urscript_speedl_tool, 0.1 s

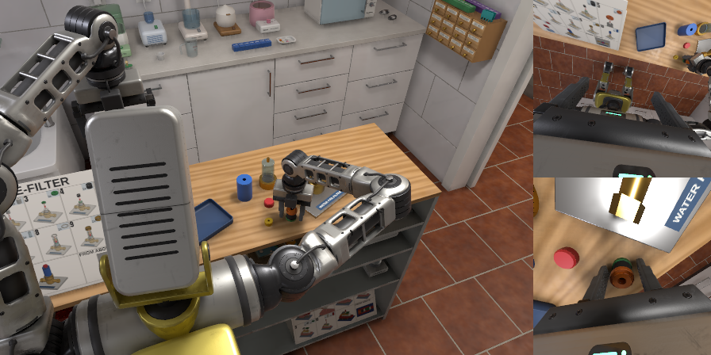R 84 917 809, 0 100 0, 97 0 -23, 50. L -273 467 616, 0 100 0, 94 0 35, 110. Base. Camera 931, 1 68 73, 100 -1 0

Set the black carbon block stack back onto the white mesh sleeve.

speedl(in_tool([0.000, 0.000, 0.000, 0.00, 0.00, 0.00]), a=5) # right
rq_move(188) # right
speedl(in_tool([0.000, 0.000, 0.000, 0.00, 0.00, 0.00]), a=5) # left
rq_move(0) # left
set_base([0.000, 0.000, 0.00])
